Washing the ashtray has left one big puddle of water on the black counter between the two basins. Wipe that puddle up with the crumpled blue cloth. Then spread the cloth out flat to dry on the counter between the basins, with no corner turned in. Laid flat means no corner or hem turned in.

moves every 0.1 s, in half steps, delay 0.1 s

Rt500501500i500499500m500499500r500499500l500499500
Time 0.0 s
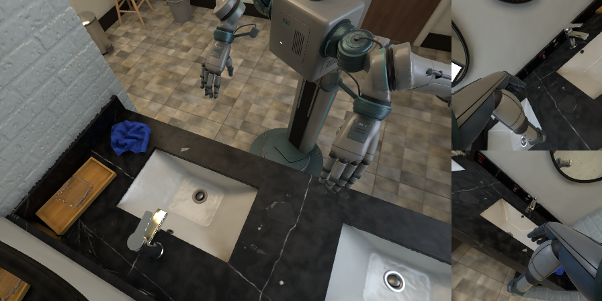C559 R485646401499600500452499412093t515490622i521603619m504605623r487605619l472601598e484575507 L552629315500600501549500587093t515510622i521397619m504395623r487394619l472398598e640619360

R476510500498502501500t500512500i500489503m500488500r500488500l500492504
R436526500496506502500
R411538502495508504500t500511500m500489500r500490499
R405540503495510504500t500511500i500491502m500489500r500490499l501495502
R404538501495510504500m500498500r500491500l501493503
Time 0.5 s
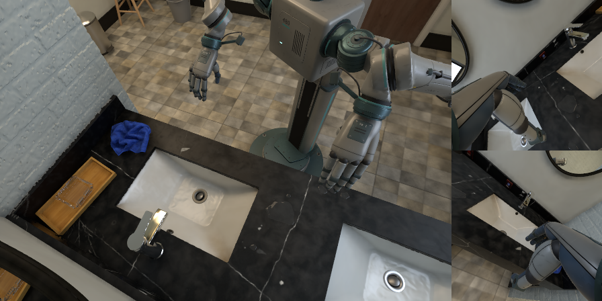C559 R468653402497600497447496415072t515504622i521591622m504591623r488591619l472593603e479579507 L552629315500600501549499587093t515510622i521397619m504395623r487394619l472398598e640619360

R409538501494510505500t501509500i500488501m500499500r500493500l501492503
R409538501494510505500t500500499i500496500m500495500r500496500l500501500
R407538502495510504500t500499500i500498500m500495500l500497501
R407540502495508504500t500499500i500501500m500495500l500497501
R409538501494508505500t500502500m500497500
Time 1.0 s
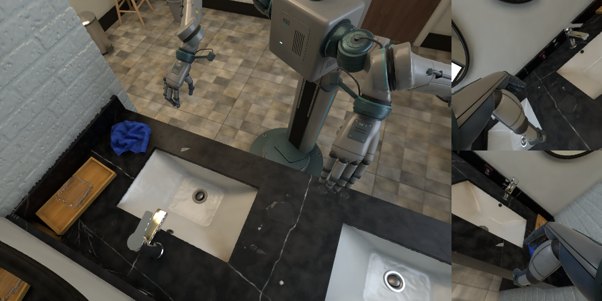C559 R442664402493599492440490421060t515509622i521583623m504585623r488584619l472586605e472587506 L552629315500600501549500587093t515510622i521397619m504395623r487394619l472398598e640619360

R409538501494510505500t500503500m500498500
R409538501495510504500t501518498i499491500m500494499
R409538501495510504500t500501500i500499500m500499500
R409538501494510505500t500509499i500498500m500497500
R410536501494508505500t499492500i500504499m500503500
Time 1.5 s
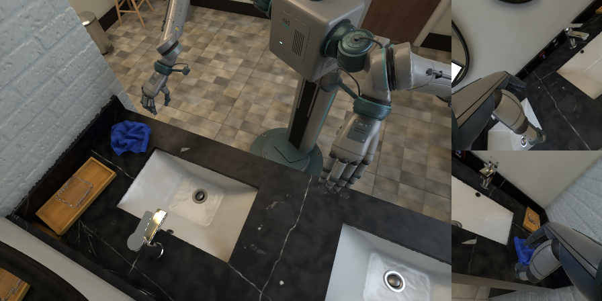C559 R416674402489599488434483427047t516518622i521580623m504581623r488583619l472584606e466596501 L552629315500600501549500587093t515510622i521397619m504395623r487394619l472398598e640619360

R418532502495508504500m500502500
R435526501495508504500
R458516499i500501500
R476508500
hold
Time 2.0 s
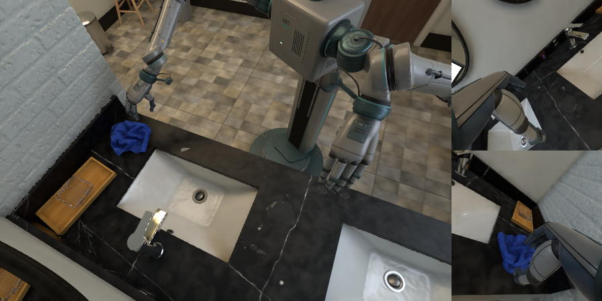C559 R401681402486598486431480431055t515512621i521582623m504582623r488583619l472584606e462603496 L552629315500600501549500587093t515510622i521397619m504395623r487394619l472398598e640619360

hold
hold
R500502496500504500500
R500516480500516500500
R499530463500528500500
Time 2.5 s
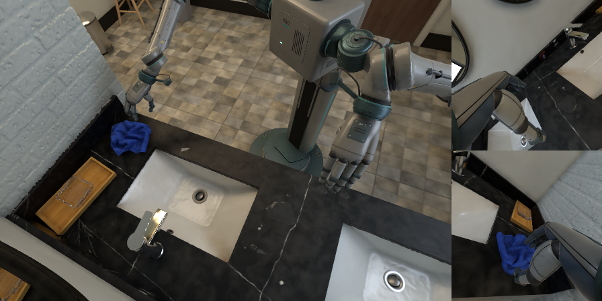C559 R401682401485598486427480434055t515512621i521582623m504582623r488583619l472584606e462603493 L552629316500600500549500587093t515510622i521397619m504395623r487394619l472398598e640619360

R501538453501532502500
R500538452501534502500
R499536454500534500500
R499536459500530500500
R499540468501524502500
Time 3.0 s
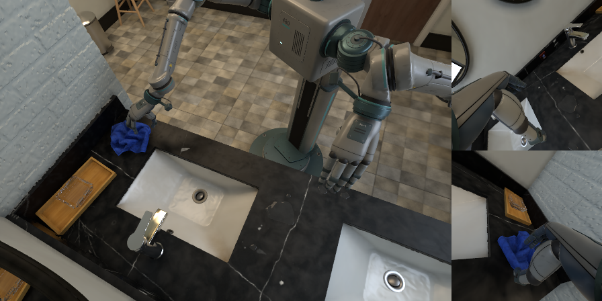C559 R400692389482598491411480459055t515512621i521582623m504582623r488583619l472584606e464610473 L552629315500600500549500587093t515510622i521397619m504395623r487394619l472398598e640619360

R496542476501518502500
R492542488
R493540494
R493532499
R496520500
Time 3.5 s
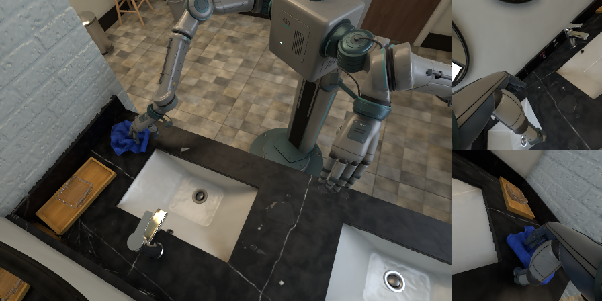C559 R399703385481598493408480467055t515512621i521582623m504582623r488583619l472584606e465619465 L552629315500600501549499587093t515510622i521397619m504395623r487394619l472398598e640619360

R499510498
Rt500500501
R498508501
hold
Rt501504500i500494500m500495500r500495500l500495501
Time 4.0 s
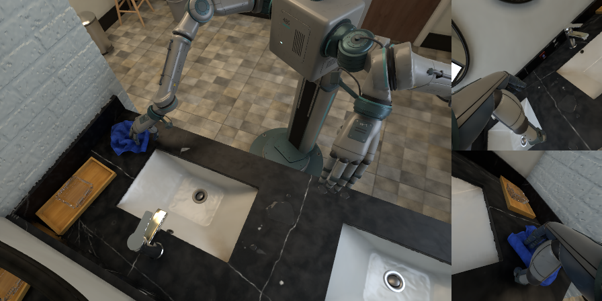C559 R399703385481598493408480467055t514513622i521582623m504582623r488583619l472584606e465619465 L553629315500600501549500587093t515510622i521397619m504395623r487394619l472398598e640619360

hold
Ri500494500m500495500r500495500
Rt501504500i500495500m500495500r500495500
Ri500495500m500495500r500495500l500493501
Rm500495500r500495500l500487501
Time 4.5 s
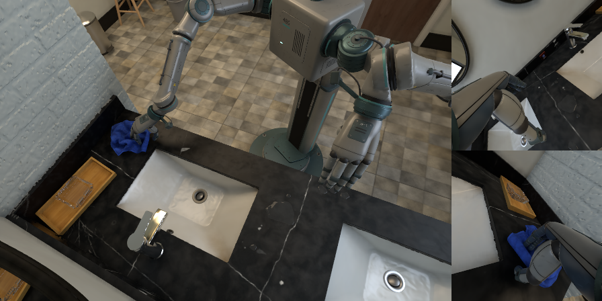C559 R399703385481598493408480467043t515516621i521573623m504574623r488576619l472578607e465619465 L553629315500600500549500587093t515510622i521397619m504395623r487394619l472398598e640619360

Rt500498500i500496500m500495500r500495500
Ri500496500m500495500r500495500
Rm500495500r500495500l500495500
Rt500497501i500496500m500495500r500495500l500495500
Ri500496500m500495500r500495500l500495500
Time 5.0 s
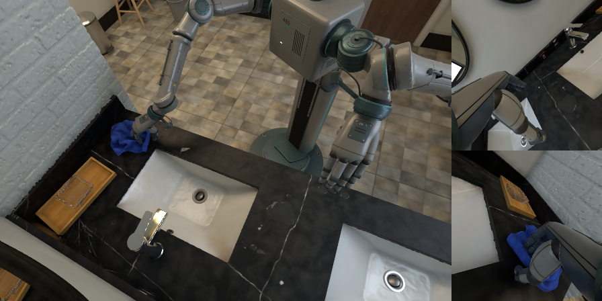C559 R398703385481598493408480467037t515516621i521568623m504567623r488568619l472564608e465620465 L552629315500600501549500587093t515510622i521397619m504395623r487394619l472398598e640619360

Rt500497501i500496500m500495500r500495500l500495500
R500508500i500496500m500495500r500495500l500495500
Ri500496500m500495500r500495500l500495500
Ri500496500m500495500r500495500l500494499
Ri500496499m500495500r500495500l500495499
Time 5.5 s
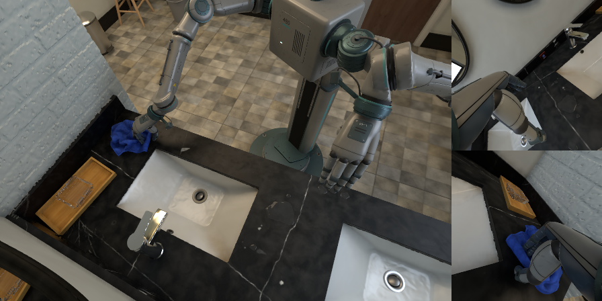C559 R398703385481598493408480467030t515515621i521562623m504559623r488560619l472556607e465620465 L552629315500600501549500587093t515510622i521397619m504395623r487394619l472398598e640619360

Ri500496499m500495500r500495500l501495499
Rm500495500r500495500l500496499
Ri500500501m500495500r500495500
Rm500495500r500495500
Rm500495500r500495500
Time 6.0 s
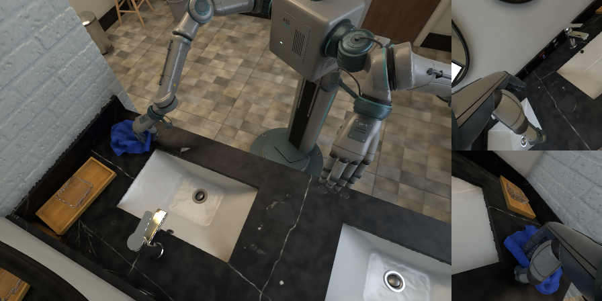C559 R398703385481598493408480467025t515515621i521559622m504551623r488553619l472550606e465620465 L552629315500600500549500587093t515510622i521397619m504395623r487394619l472398598e640619360

Ri500497500m500496500r500495500
Ri500496499
Ri500496499
Ri500496499
hold
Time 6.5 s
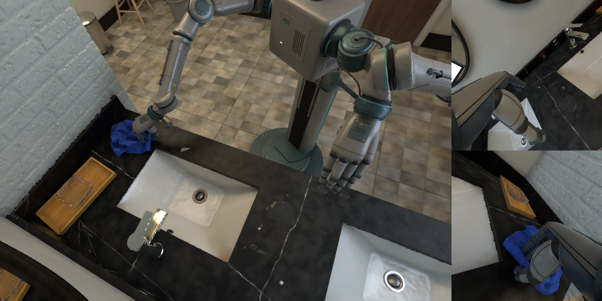C559 R398703385481598493408480467021t515515621i521554621m504547623r488548619l472550606e465620465 L552629315500600500549500587093t515510622i521397619m504395623r487394619l472398598e640619360

Ri500497500
Ri501497499
Ri501496499
hold
Rt501507499i499497499m500497498
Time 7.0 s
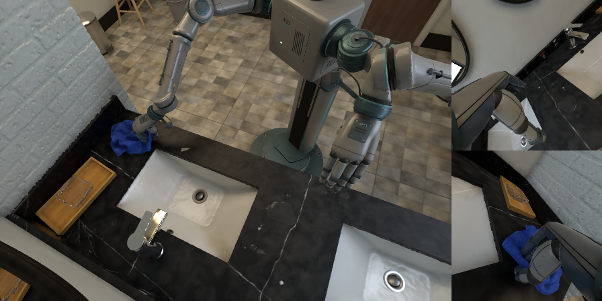C559 R398703385481598493408480467018t515515621i522549619m504547623r488548619l472550606e465620465 L552629315500600500549500587093t515510622i521397619m504395623r487394619l472398598e640619360

Rt502521495i498491496m501494496
Rt504535489i498485492m501491494
Rt504533487i499484491m501492495
Ri499485491
Rt503528488
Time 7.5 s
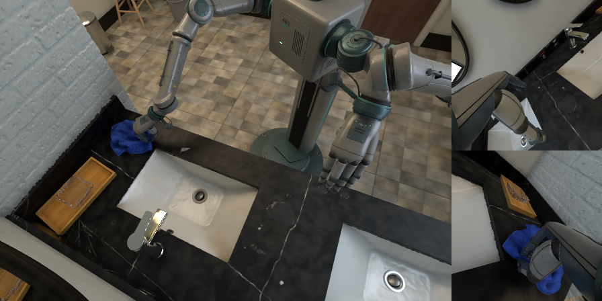C559 R398704385481598493408480467000t516529619i520545618m504544621r488548619l472550606e465620465 L552629315500600501549500587093t515510622i521397619m504395623r487394619l472398598e640619360

R502494499t503529488
R510462498496498500500t504529487i498484491e494476520
R520426495493494499500t504530486
R526408495493492499500t504531486
R528408494493492499500
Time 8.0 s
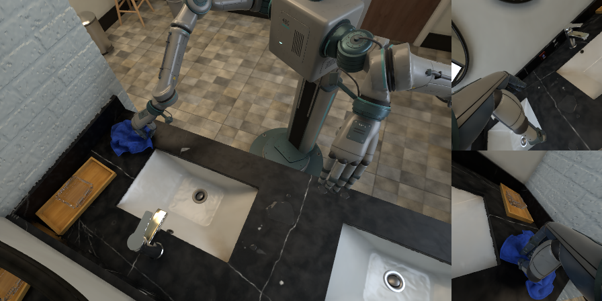C559 R402691384481598489409478464000t516531620i521547619m504545622r488548619l472550606e464611471 L552629315500600501549499587093t515510622i521397619m504395623r487394619l472398598e640619360

R528410494492492497500
R530410493492492497500
R535410491492492497500
R542408490490490498500
R546410490489488496500
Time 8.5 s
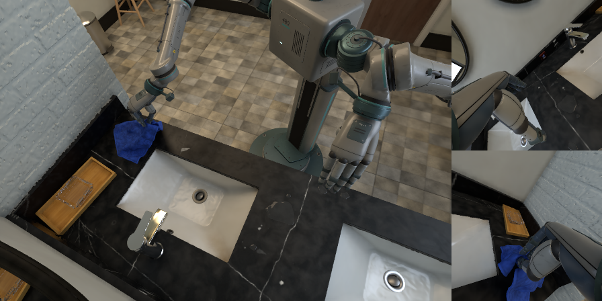C559 R412666382484596479412476459000t516532620i521548619m504546622r488548619l472550606e467597481 L552629315500600501549499587093t515510622i521397619m504395623r487394619l472398598e640619360

R548410490489488496500
R550410489488490497500t503530485
R552412488488490497500
R553410487488488497500
R553408487489488496500
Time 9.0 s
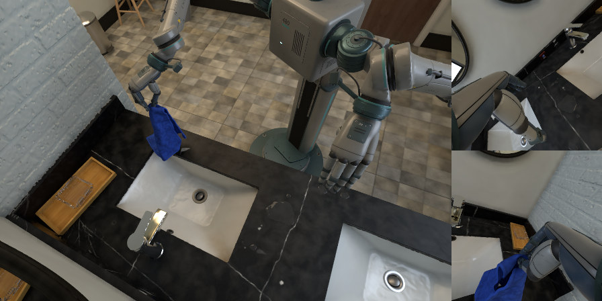C559 R426641378489594467416474452000t516532620i521548619m504546622r488548619l472550606e471587490 L552629315500600501549499587093t515510622i521397619m504395623r487394619l472398598e640619360

R553412487490488498500
R553418487488488499500
R560426486488486497500
R568434485487486495500
R573446483488486497500
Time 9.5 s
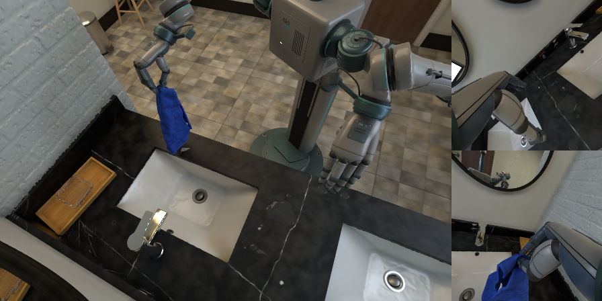C559 R443619374496590456422470446000t516532620i521548619m504545622r488548619l472550606e475582496 L552629315500600501549499587093t515510622i521397619m504395623r487394619l472398598e640619360

R580458482486486498500
R585470480485486496500
R589476478485486496500t503530485
R591478477486486498500
R590480480486486498500
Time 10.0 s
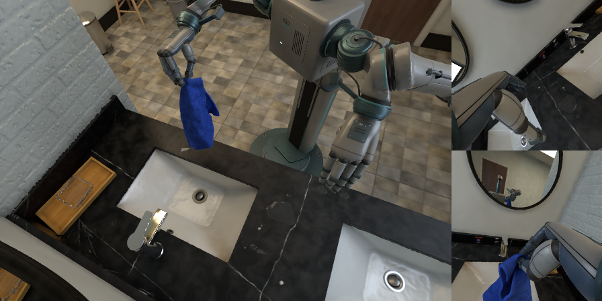C559 R467610368505583444428464440000t517532620i521548619m504545622r488548619l472550606e478579497 L552629315500600501549499587093t515510622i521397619m504395623r487394619l472398598e640619360

R588480481485486496500e501498493
R583480480487486495500
R571484482488488497500
R557486485490490498500
R542490490493492499500
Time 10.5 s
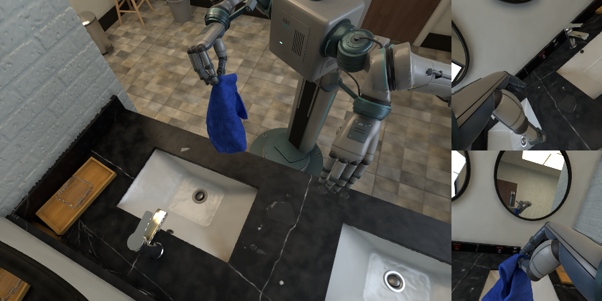C559 R489605363515576436435459437000t517532620i521548619m504545622r488548619l472550606e479578495 L552629315500600501549499587093t515510622i521397619m504395623r487394619l472398598e640619360

R525492493
R512498497
hold
hold
hold
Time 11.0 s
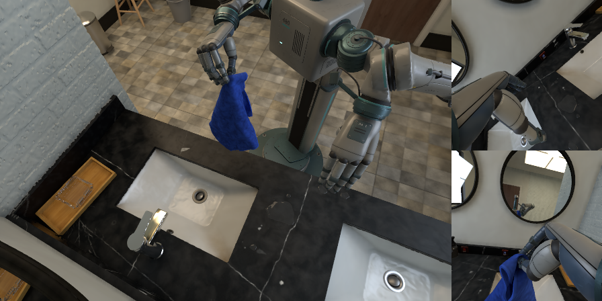C559 R492604362516575435436458436000t517532620i521548619m504545622r488548619l472550606e479577494 L552629315500600501549499587093t515510622i521397619m504395623r487394619l472398598e640619360

hold
hold
L505506502503498497500
L513518505506496493500
L519528509509492491500
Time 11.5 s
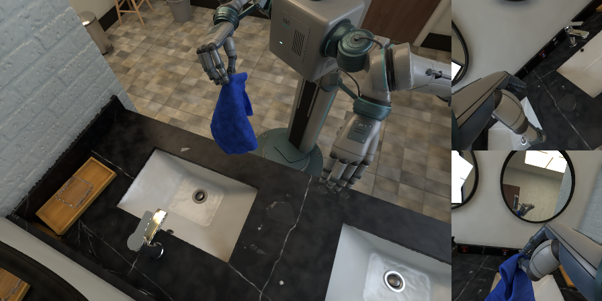C559 R492604362516575435436458436000t517532620i521548619m504545622r488548619l472550606e479577494 L554631316503600503547496588093t515510622i521397619m504395623r487394619l472398598e640619361

L528536514512488488500e513482518
L539546518516484482500e515472524
L546556519518478481500e515468528
L546562515515468485500e514466531
L533554501504464494500e512472527
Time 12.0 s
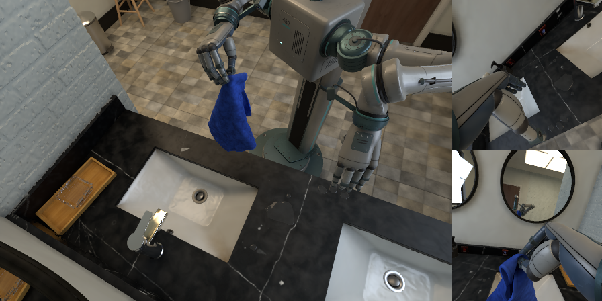C559 R492604362516575435436458436000t517532620i521548619m504545622r488548619l472550606e479578494 L565644321515597518527478594093t515510622i521397619m504395623r487394619l472398598e644612368

L512540482492466506500e508484518
L492528468484470518500e507498510
L477516462478474529500e508508508
L462506460476476539500e509516505
L452496460477480546500e507520501
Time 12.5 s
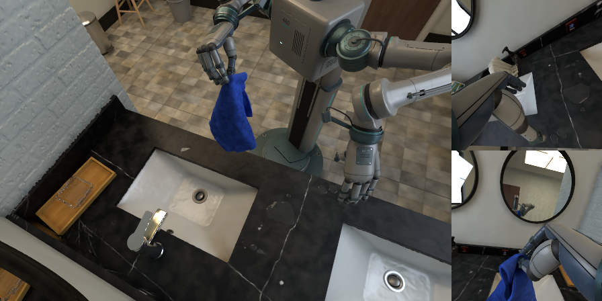C559 R492604362516575435436458436000t517532620i521548619m504545622r488548619l472550606e479577494 L561651312490599505502495600093t515510622i521397619m504395623r487394619l472398598e646612371

L441488465477484552500e506522499
L431478472479488560500e506526499
L427470480483492565500e506528499
L425462490486496567500e503528497
L429456499491502568500e503530497
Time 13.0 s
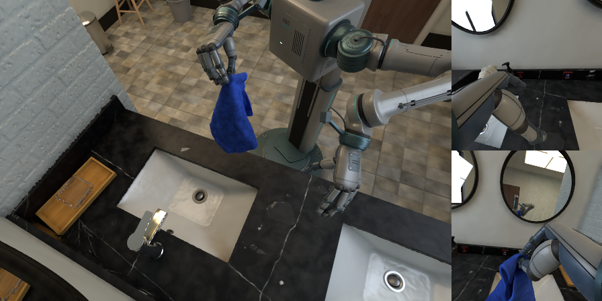C559 R492604362516575435436458436000t517532620i521548619m504545622r488548619l472550606e480578494 L540644305439578487490509599093t515510622i521397619m504395623r487394619l472398598e648618370

L434452510494506566500e504526498
L440450518497512567500e504528500
L453454521499516562500e505530502
L464460527498520555500e510528507
L474470531497526547500e508530508
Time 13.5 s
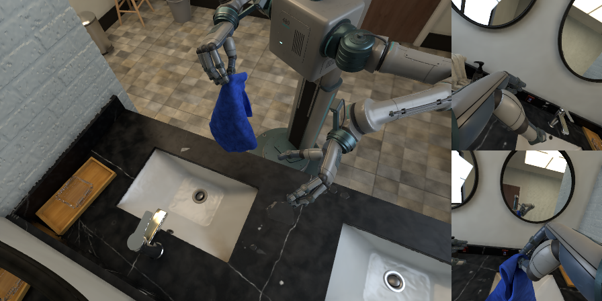C559 R492604362516575435436458436000t517532620i521548619m504545622r488548619l472550606e480577494 L524630310405531495497507600093t515510622i521397619m504395623r487394619l472398598e649626370

L485484535496530539500e509530509
Re500500500 L494500540498532529500e508532514
L500518544497532519500e510534517
L503534545498532510500
L503550547501532502500e505532515
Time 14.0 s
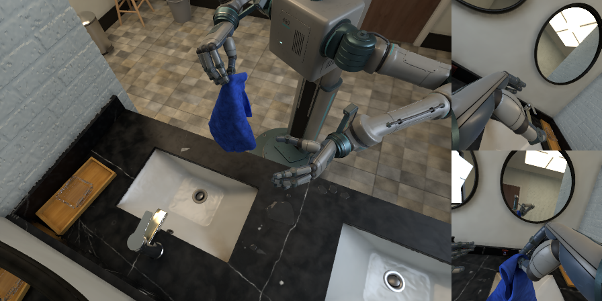C559 R492604362516575435436458436000t517532620i521548619m504545622r488548619l472550606e479577494 L522631322403508524525512596093t515510622i521397619m504395623r487394619l472398598e651635374

L503556545503530497500e506526513
L504558542505526491500e503522512
L506558539504524489500e503522512
L507554534503520488500e500522509
L504550529505518487500e501518506
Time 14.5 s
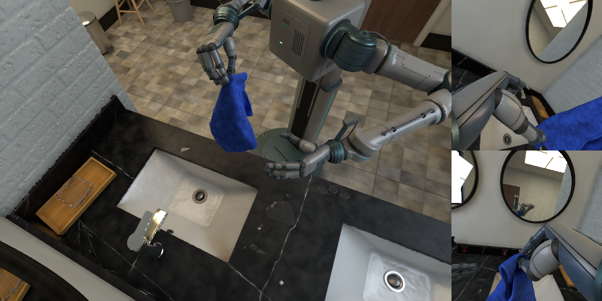C559 R492604362516575435436458436000t517532620i521548619m504545622r488548619l472550606e480577494 L524647334412513546547506588093t515510622i521397619m504395623r487394619l472398598e652642377

L502540525504514489500e500512504
L504530518503510492500e502506504
L503520512502506495500e501502502
Le501502502
L500502500
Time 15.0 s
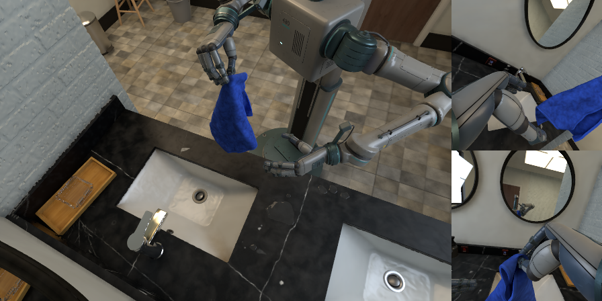C559 R492604362516575435436458436000t517532620i521548619m504545622r488548619l472550606e480577494 L525654339418517554555500584093t515510622i521397619m504395623r487394619l472398598e652644378

hold
hold
hold
L496504502500502500500t500499500i500501500m500501500r500501500l500501500
L474524505503508503500t500488500i500511503m500512500r500512500l500508504
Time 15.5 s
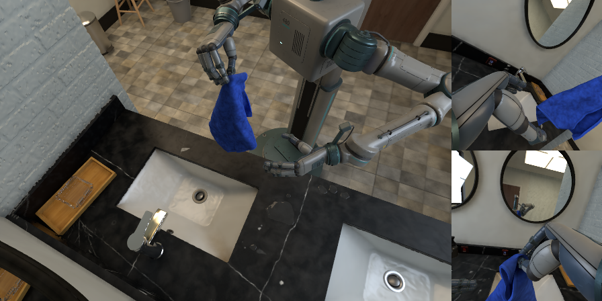C559 R492604362516575435436458436000t517532620i521548619m504545622r488548619l472550606e480577494 L525655339418517554555500583093t515510622i521397619m504395623r487395619l472399599e652644378

L449546508507516506500
L438558508508520508500t500489500m500511500r500511500
L438558508508518508500t500488500i500509502m500512500r500510500l500505502
L438558512509518509500t500489500i500511501m500512500r500511500l500506502
L440556514508518508500t500491500m500511500r500510500
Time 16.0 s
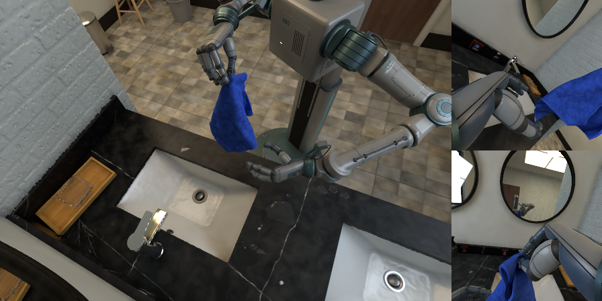C559 R492604362516575435435458436000t517532620i521548619m504545622r488548619l472550606e480577494 L509669342427507568569499573062t515491622i521413623m504415623r488413620l472409603e638654363

L446552511505516506500t500494500m500505500r500503500l500504502
R500500500 L451546509505514506500t500495500i500504500m500503500r500504500l500503501e445546481
L464534507504510505500t500498499i500505500m500503499l501507502e457544493
L476522506503506503500t500502500i500503500m500501500l500501500
L488510503t499500500l500504501
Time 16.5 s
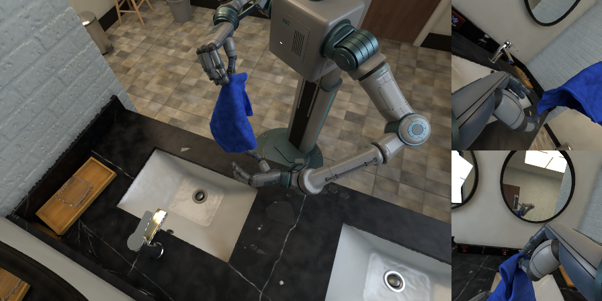C559 R492604362516575435435458436000t517532620i521548619m504545622r488548619l472550606e480577494 L498679345436500577577500564048t515485622i521422623m504421623r488420620l472416606e625665358

L496502502t501490499i500506500m500503500
Lt500498500i500499500m499500500l500498500
Lm500499500l500501501
Ll500502501
Li500499500
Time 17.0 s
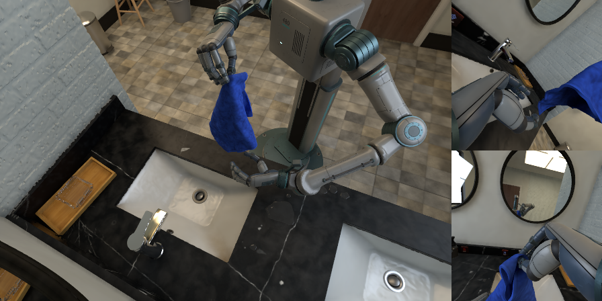C559 R492604362516575435436458436000t517532620i521548619m504545622r488548619l472550606e480577494 L498680345436500577577500564047t515483622i521421623m504421623r488420620l472418606e624665358

hold
hold
hold
L481504517500486500500
L462508532500472500500
